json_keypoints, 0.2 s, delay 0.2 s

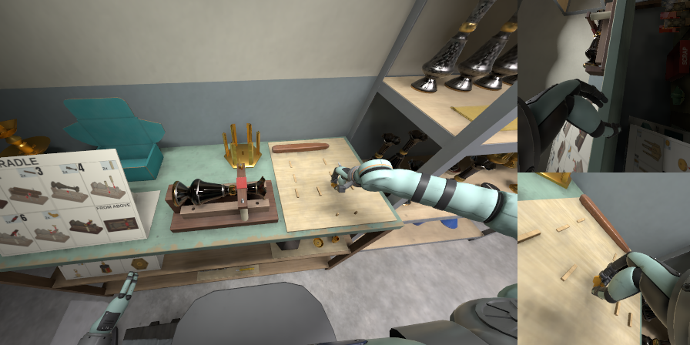R 472 -344 856, 0 -1 -100, 100 -3 0, 7, tips 13 28 104, 18 46 105, 4 50 106. L 246 369 759, 84 22 -50, -53 59 -61, 44, tips 13 -10 104, 17 -67 105, 3 -67 105. Base. Head -6 44. Camera 127 -10 1384, 63 -8 -77, -11 -99 1
{"right": {"points": [471.7, -342.7, 976.1, 458.5, -343.4, 856.1, 485.5, -344.1, 856.1], "thumb": [13.1, 28.2, 104.1], "index": [17.7, 45.9, 104.8], "middle": [3.8, 49.8, 105.6]}, "left": {"points": [145.3, 342.3, 819.2, 228.8, 388.1, 739.4, 262.5, 350.1, 778.6], "thumb": [12.9, -10.5, 104.3], "index": [17.5, -67.1, 105.4], "middle": [3.3, -67.5, 105.0]}, "base": [0.0, 0.0, 0.000], "head": [-0.110, 0.774]}

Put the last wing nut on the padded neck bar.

{"right": {"points": [454.0, -271.1, 1024.3, 443.8, -273.1, 904.4, 463.5, -269.9, 904.3], "thumb": [15.0, 46.0, 97.2], "index": [17.2, 35.9, 100.2], "middle": [3.8, 40.8, 101.6]}, "left": {"points": [144.7, 342.6, 819.1, 228.1, 388.3, 739.2, 261.8, 350.4, 778.5], "thumb": [13.0, -10.5, 104.3]}, "base": [-0.1, 0.2, 0.000]}
